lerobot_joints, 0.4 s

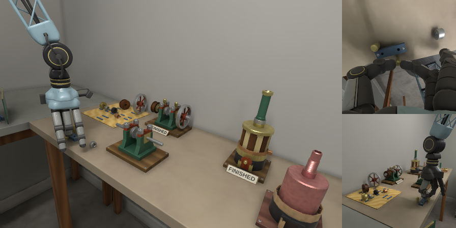R joints -43 37 -32 132 53 24 86, 514 123 896, 0 0 -100, -50 -87 0, 8, tips 0 -19 158, 30 104 172, 0 12 160, -30 104 172. Torso joints 567. Base. Camera 68 -464 1253, 87 35 -36, 40 -91 9
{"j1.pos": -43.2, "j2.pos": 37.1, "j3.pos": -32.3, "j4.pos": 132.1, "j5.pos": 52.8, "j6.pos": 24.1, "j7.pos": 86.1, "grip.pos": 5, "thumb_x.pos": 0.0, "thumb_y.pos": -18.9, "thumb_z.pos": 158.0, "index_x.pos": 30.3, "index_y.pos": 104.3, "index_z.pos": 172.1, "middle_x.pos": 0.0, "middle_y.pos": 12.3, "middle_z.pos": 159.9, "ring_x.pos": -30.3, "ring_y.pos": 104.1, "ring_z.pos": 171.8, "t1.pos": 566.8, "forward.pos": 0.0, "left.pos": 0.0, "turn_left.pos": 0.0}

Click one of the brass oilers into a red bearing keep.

{"j1.pos": -46.0, "j2.pos": 34.3, "j3.pos": -36.9, "j4.pos": 132.3, "j5.pos": 48.2, "j6.pos": 27.2, "j7.pos": 89.2, "grip.pos": 0, "thumb_x.pos": 0.0, "thumb_y.pos": -14.3, "thumb_z.pos": 155.1, "index_x.pos": 30.3, "index_y.pos": 97.8, "index_z.pos": 174.9, "middle_x.pos": 0.0, "middle_y.pos": 4.5, "middle_z.pos": 155.9, "ring_x.pos": -30.3, "ring_y.pos": 96.0, "ring_z.pos": 175.5, "t1.pos": 566.9, "forward.pos": 0.1, "left.pos": 0.0, "turn_left.pos": 0.0}
